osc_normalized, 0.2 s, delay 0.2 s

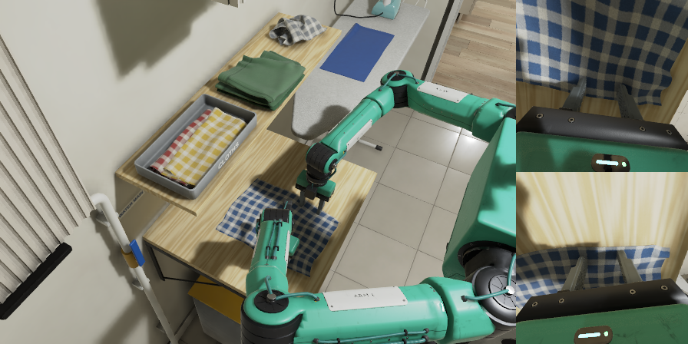R 525 -28 15, 0 14 -99, -100 0 0, 50. L 534 172 16, 0 -13 -99, -100 0 0, 50. Base. Camera 285 716 1110, 32 -55 -77, -87 -50 -1

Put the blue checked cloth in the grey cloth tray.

[0.000, 0.000, 0.000, 0.000, 0.000, 0.000, 0.08, -0.001, -0.001, -0.009, 0.000, 0.000, 0.000, 0.08, 0.000, 0.000, 0.000]
